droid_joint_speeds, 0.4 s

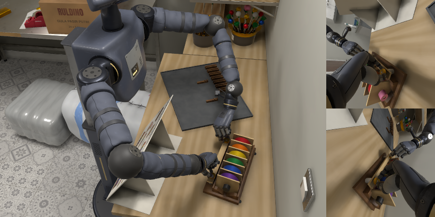R joints 88 52 -132 105 125 -6 -95, 477 -176 82, 45 5 -89, -12 99 0, 2, tips 13 34 123, 17 57 123, 7 44 65, -10 41 58, -21 41 53. L joints 78 30 -115 86 130 -29 -111, 499 24 78, 36 -25 -90, 57 82 0, 6, tips 16 -32 124, 15 -63 125, 6 -44 69, -10 -40 61, -21 -39 56. Torso joints 844. Base. Camera 569 -931 1170, -25 67 -69, 95 31 -4

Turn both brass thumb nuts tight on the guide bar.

[0.08, -0.04, -0.12, 0.03, 0.12, 0.08, -0.04, 0.89, -0.004, -0.070, 0.020, -0.009, 0.062, 0.018, 0.000, 0.000, 0.012, 0.000, -0.003, 0.018, 0.000, -0.002, 0.014, -0.02, 0.00, 0.02, 0.00, -0.03, -0.04, -0.02, 0.91, -0.002, 0.060, 0.021, -0.009, -0.059, 0.021, 0.000, 0.000, 0.004, 0.000, 0.000, 0.004, -0.001, 0.004, 0.002, 0.002, 0.000, 0.000, 0.000]
